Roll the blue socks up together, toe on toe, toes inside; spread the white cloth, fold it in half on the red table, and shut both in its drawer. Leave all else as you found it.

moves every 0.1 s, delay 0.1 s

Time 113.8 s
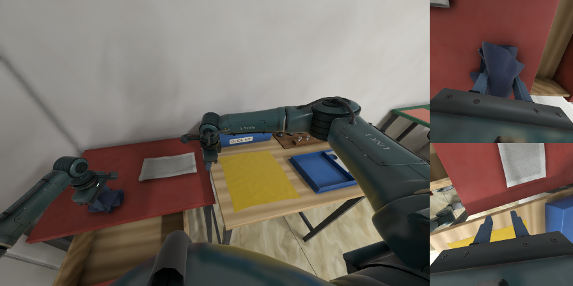C541 R490616351490598517481482597040e567545323 L391642323500600500505500400046e385586248

L506464473500522500490
L507476469500525500500
L508491466500528500497
L507503463500531500490
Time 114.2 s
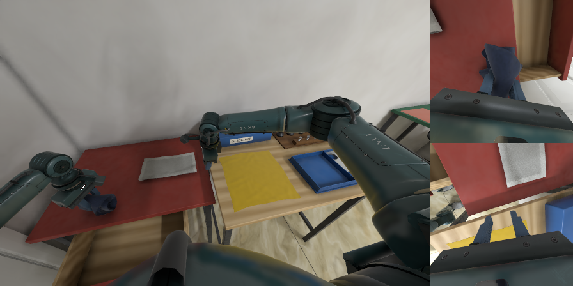C541 R490615351490598517481482597040e567545323 L393628312500600501476501403029e377579239

L508509462499532500500
L508509462499532500508
L508509463499532500500
L507511465499531500500
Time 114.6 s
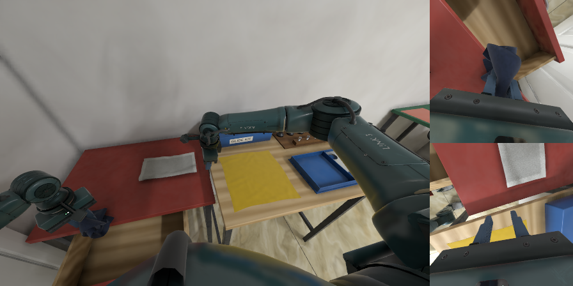C541 R490615351490598517481482597040e567545323 L396631296500600500435500424022e372573225

L506519470499528500500
L504527476499524501500
L502537485499518502500
L499544491499514503500
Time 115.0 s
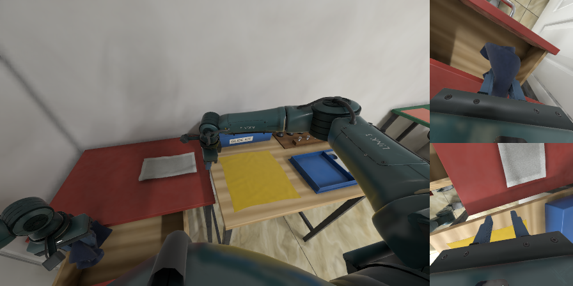C541 R490615351490598517481482597040e567545323 L399639283499600500409499458028e369566216

L499549494499512504500
L499546495499510504500
L500529497499506502500
hold
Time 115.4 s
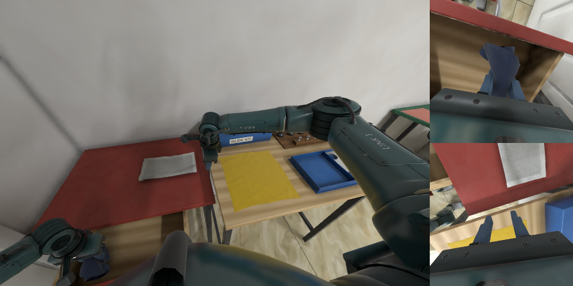C541 R490615351490598517481482597040e567545323 L399658280494600499403494476028e373575217

hold
hold
hold
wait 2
L499500501
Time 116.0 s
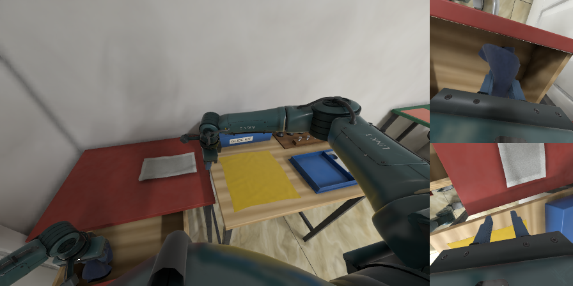C541 R490615351490598517481482597040e567545323 L399661280494600499403493477028e374577217

hold
L500500500
hold
hold
hold
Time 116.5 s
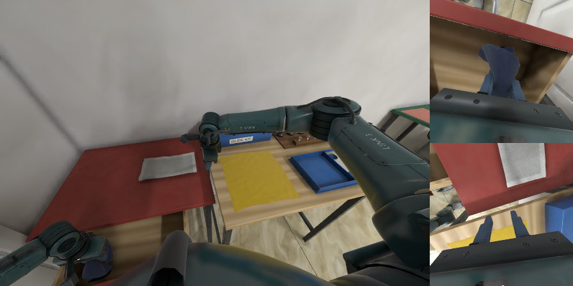C541 R490615351490598517481482597040e567545323 L398661280494600499403493477028e374577217

L494509498499500503500
L487519496498500506500
L485522495498500507500
L484519496499500507500
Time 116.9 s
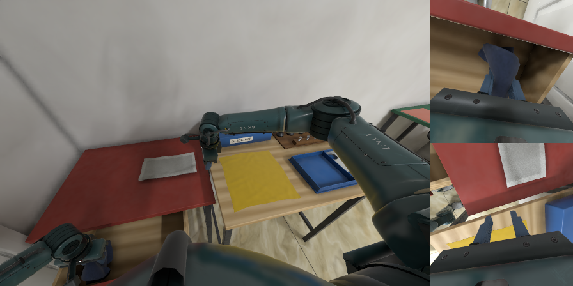C541 R490615351490598517481482597040e567545323 L395666279488599497403488477028e375578218

L483517496499500507500
L485514496498500507540
L492508498499500504540
L500501500500500501540
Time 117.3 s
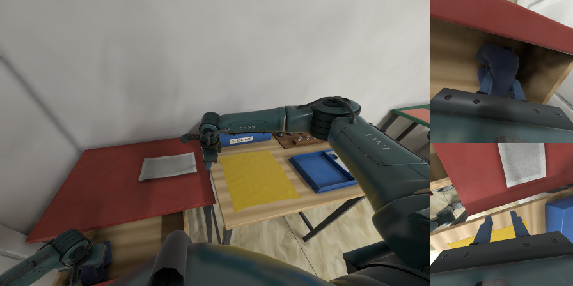C541 R490615351490598517481482597040e567545323 L389673277478598495405478478034e377582218

L504498501500500500540
L505498501500500500537
L505498502
L505498501500500499500
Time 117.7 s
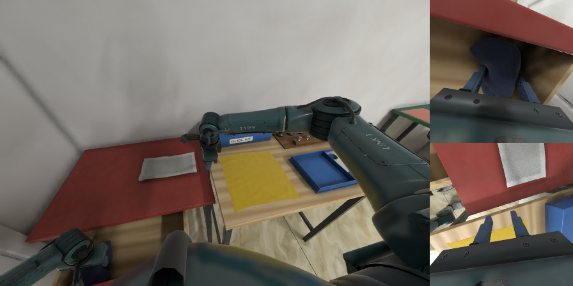C541 R490615351490598517481482597040e567545323 L390672277478598495405478478070e377583219

L505498501
L505495501
L506480502501500499500
L507465502501500498500
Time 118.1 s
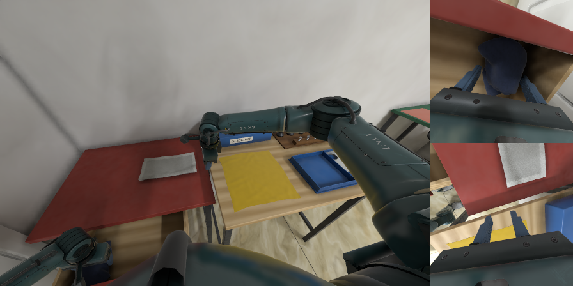C541 R490615351490598517481482597040e567545323 L392670278479598495405479478084e377583219

L507457502500500498500
L508457503500499498460
L510460509501493497460e492485504
L512463515502486495460
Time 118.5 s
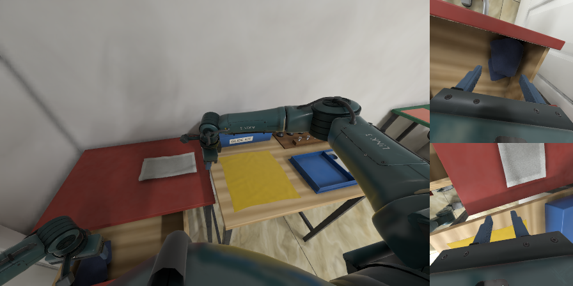C541 R490615351490598517481482597040e567545323 L396652279483598496405482476077e373575218

L514466523503479494467
L516469529504473493500
R498502501 L516473534504471493500
R496504503 L515477537504471494500
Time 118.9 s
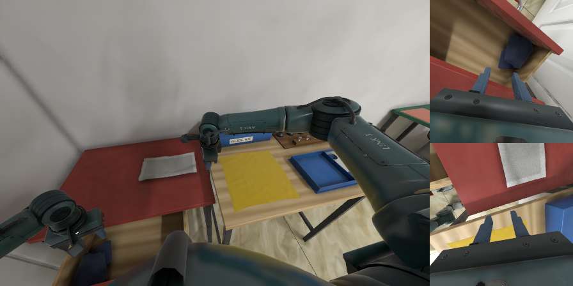C541 R490615351490598517481482597040e567545323 L402638290493600497417492445041e373575223

R493507505 L514483541504472494500
R490510507 L513489544504472495500
R486513509 L512495548503473496500
R484514511 L511499551503474497500
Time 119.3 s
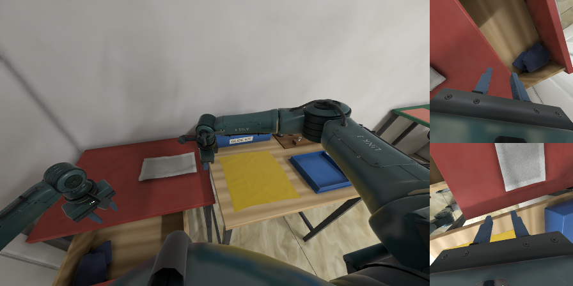C541 R486619354490598516481482597040e563547324 L408631308502600501447502415040e379583236

R483515512 L510502552502475498500
R482516512 L509503553502475498500
R482517512499500500500 L509503553503475498500
R483516512 L509502552503475498500
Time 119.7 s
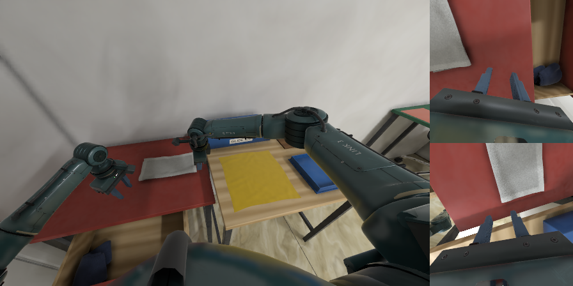C541 R478627359490598516481483597040e551553323 L413632333505600505487505401040e394589258

R484514511 L508502549503477498500
R486513510 L507502543502479499500
R490509507 L505502530502486499500
R494505504 L502501517502492500500
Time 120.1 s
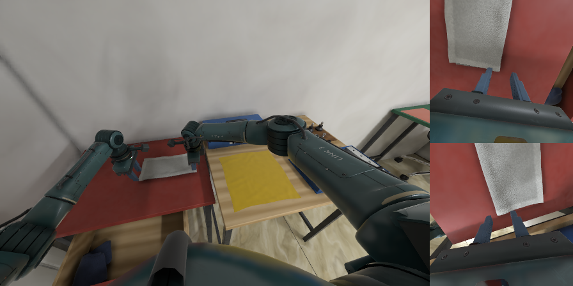C541 R472632363490598515481483597040e543556322 L416632350505600508515507401040e403586270

L500501507
hold
hold
hold
R500500500
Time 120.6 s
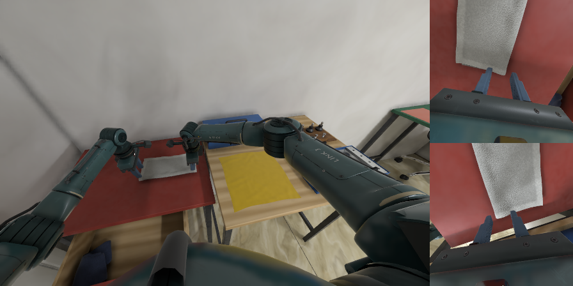C541 R471632364490598515481483597040e541557322 L416633353505599510519509402040e406585273

hold
hold
L499501499
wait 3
R500511499 L501511501
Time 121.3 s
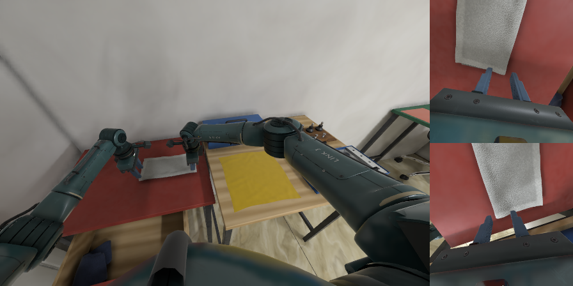C541 R471633364490598515481483597040e541557322 L416633353505599510519509402040e405586273

R500523497500499501500 L502523501
R500528496 L504528500500500499500e505505499
R499525497 L504525501e504503500
R499515498 L502515501
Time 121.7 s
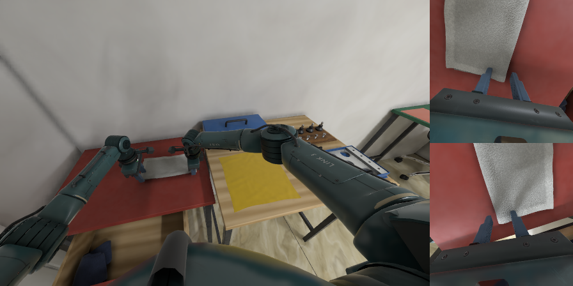C541 R471642362489598515481483597040e540561320 L417642353506599509519508402040e407587273

R500506499 L500506500
hold
R501502500500500500460 L500501500500500500460
hold
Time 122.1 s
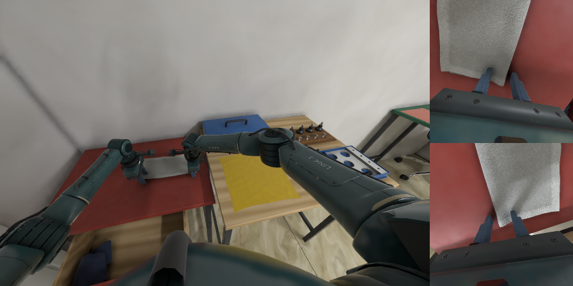C541 R471644362489598515481483597039e539563320 L417644353506599510519509402040e408588273

hold
hold
R500501500
hold
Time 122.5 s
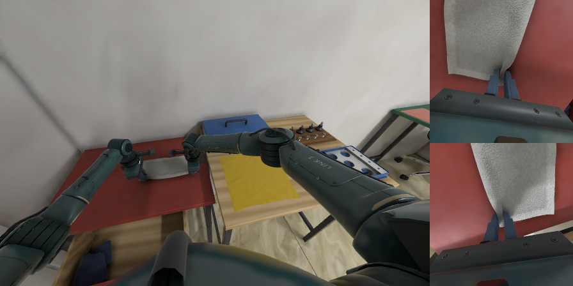C541 R471644362489598516481482597010e539563320 L417644353506599510519509402010e408588273

hold
hold
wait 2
R492494482495500498500 L492493479497499500500
R484485465490499497500 L484484459494498499500
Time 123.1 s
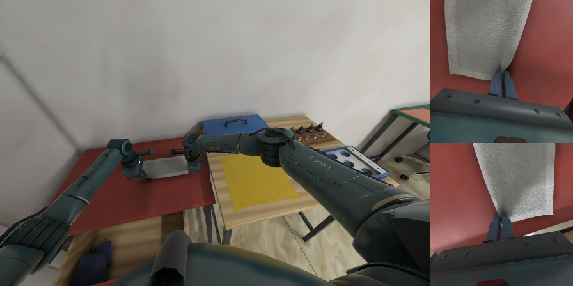C541 R471643362489598515481483597005e539563320 L417644353506599510519509402006e408588273

R480482456489498497500 L481482449494498499500
R482484455491498498500 L484483449495498499500
R485491453494499498500 L486490448496499500500
R487496450496500498500 L487496447497499500500
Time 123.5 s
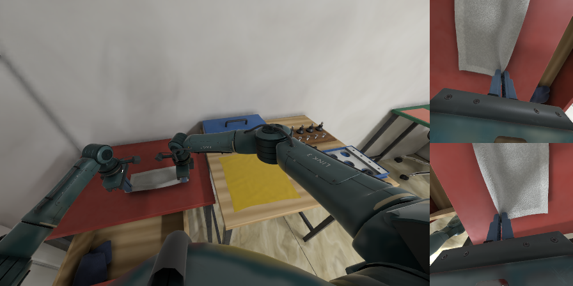C541 R463637343493600501478497598005e536561320 L410637332506600503522502403005e396591258

R489501448 L489501446
R490505448499500499500 L490504446499500501500e477496451
R492510450 L492508450
R495514455 L495513455499500501500
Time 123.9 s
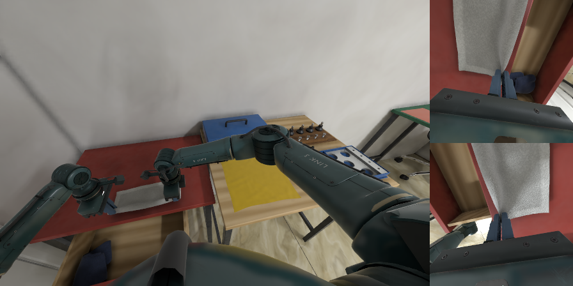C541 R458638321495600499478500598005e534561319 L405638309505600502523501403005e386592238

R499520463500500499500 L500520462
R503526469 L504526469
R506530473 L505530473499500501500
R507531475499500499500 L506531475
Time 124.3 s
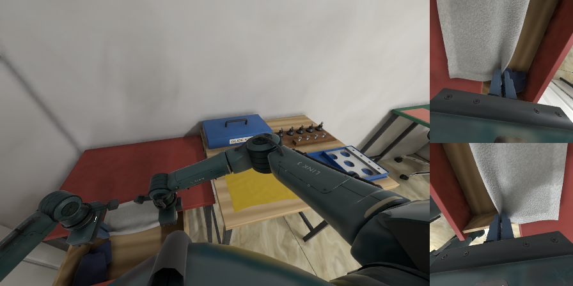C541 R459647305496600499478500598005e532566317 L406647293505600501523500403005e383590222

R507531476 L507531476
R507529476 L506529476499500500500
R506527476499500499500 L505527476498500500500
R506525477497499499500 L505525477497500500500
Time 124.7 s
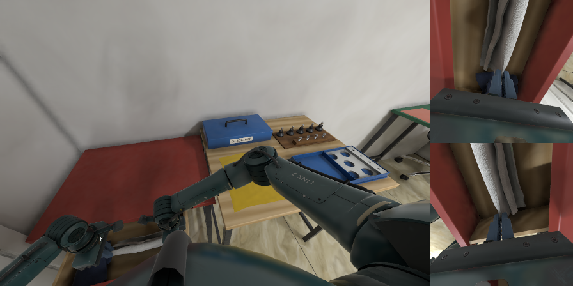C541 R462660295497600498478501598005e531574313 L408660283504600500523499403005e384591213

R506524477497500499500 L506524477497500499500
R505521479497500500500 L505521479497500499500
R503512487498500500500 L503513487
R501504495499500500525 L501505495499500500525
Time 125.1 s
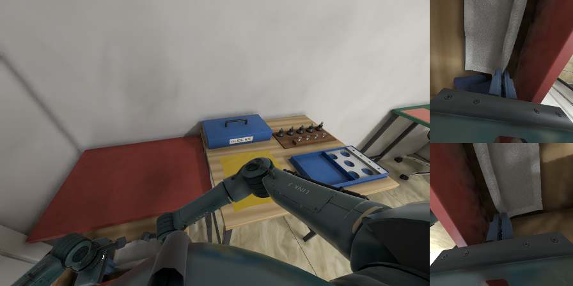C541 R464669286498600494478506597005e530580309 L411669273505600495523494403005e386592208

hold
R500500500
hold
hold
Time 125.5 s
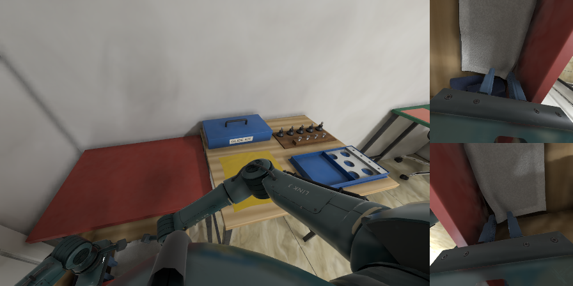C541 R464670285498600494478506597029e530581309 L411670273505600495523494403030e386592207

hold
R500497500 L500496500
R500480500502500500500 L500479500502500500500
R500461501503500501500 L500462500503500501470e485480495
R504453503503500502500 L499457498502501502500
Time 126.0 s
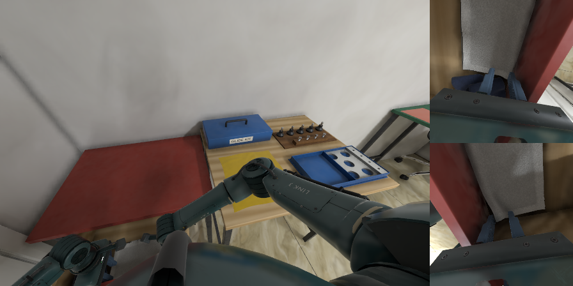C541 R464667285498600494478505597030e530580310 L411666273505600496523495403030e385590207

R510457506502500502500 L497463496501503502500
R518462511501500503500 L494475491498505503500
R526466516500500504500 L492485487495506505500
R531468518499500505500 L491489486494507506500
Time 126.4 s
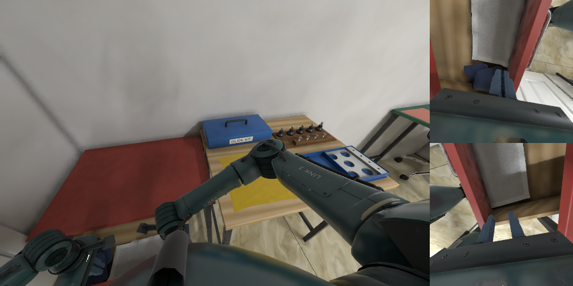C541 R468648288494600498478501597030e538569317 L409651271501600497519497402000e378581205

R532469518498500506500 L490489486494507506500
R532469518498500505500e549476507 L489490485494507505500
R529472516499500505500e544476503 L490491486494507505500
R518482510e527486500 L494495491
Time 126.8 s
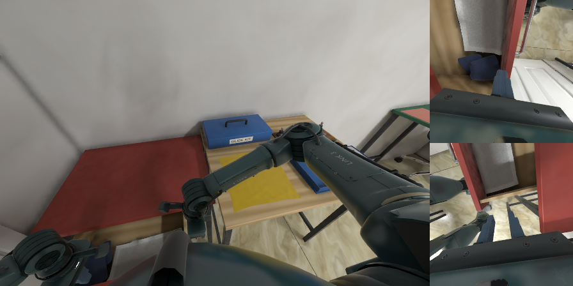C541 R482634296486599496478501597030e558559322 L405646265492599489509490401000e375576205

Re510495500 L498498498
L499500500
R500501500
L501501496499500500500
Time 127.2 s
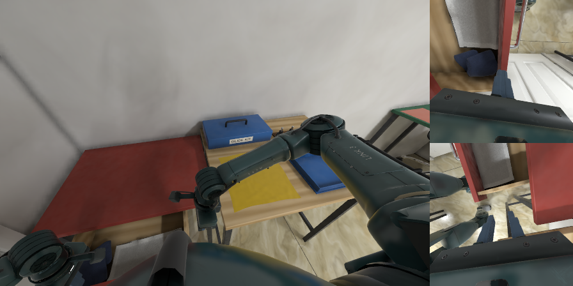C541 R486630298483599496478500597030e565555322 L403645263489598487506487401000e374575205

L505504478498501500500
L509509462498501500500
L508520467500500500500
L504531482503500500500
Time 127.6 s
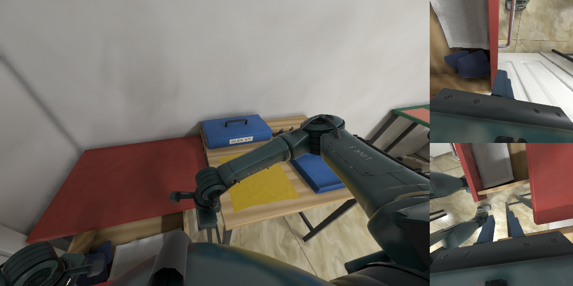C541 R487630298484599496478500597030e565556322 L406648252489598484505485401000e373569201

L500535498506500501500
L498531508508500502500
L496520518510500502500
L493510527513500503500
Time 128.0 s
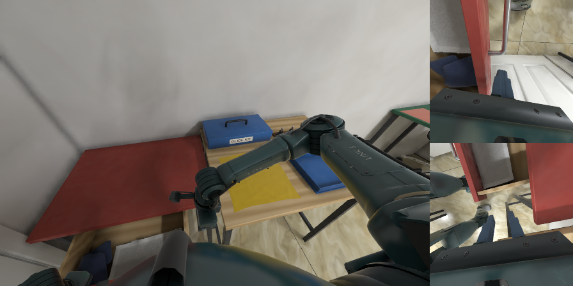C541 R487630298484599496478500597030e565556322 L406661252487599494505494400000e377576198

L491505535517500504500
L489504544521501505500e505509499
L487505549523501505500
L486504552525500506500
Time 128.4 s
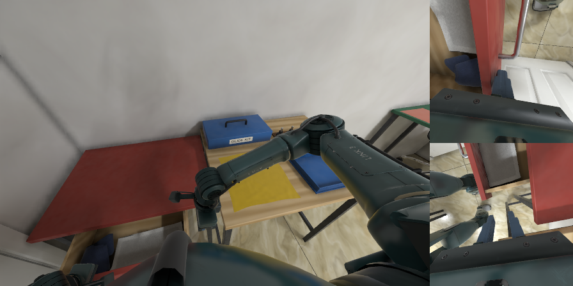C541 R486630299483599496478500597030e565556323 L403663263482597514505515401000e379578197

L486505551526500506500
L486504551526500506500
L486504550526500505500e523527498
L486503548525500505500
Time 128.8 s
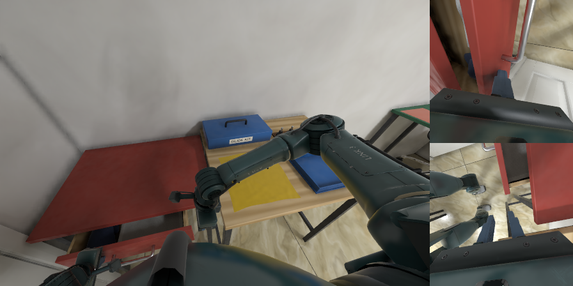C541 R486630299483599496478500597030e565556323 L398664283474584548502550413000e386587195

L487503543521501505500
L488502537516500504500
L490501528509500502500
L492501520
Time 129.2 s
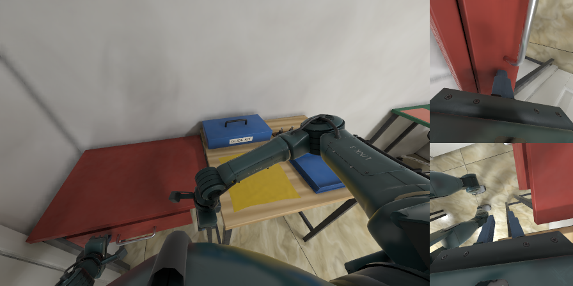C541 R486630299483599496478500597030e565555323 L395665300470564571497574433000e397598195

L492501517
L493501515
L494501511e497501510
Le497500506
